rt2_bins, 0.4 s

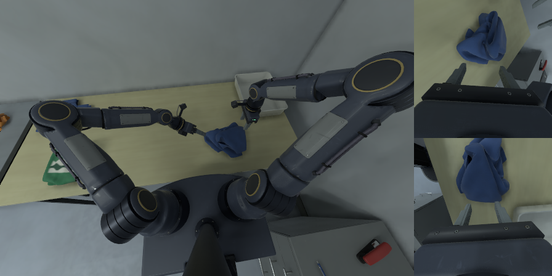R 421 -262 204, 0 5 -100, 100 0 0, 54. L 422 -17 160, -1 -67 -75, -64 -57 52, 77. Base. Head -8 62. Camera 37 -9 813, 47 -7 -88, -14 -99 0

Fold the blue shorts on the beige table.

0 128 128 128 128 128 128 130 121 117 123 116 167 161 69 128 128 128 128 128
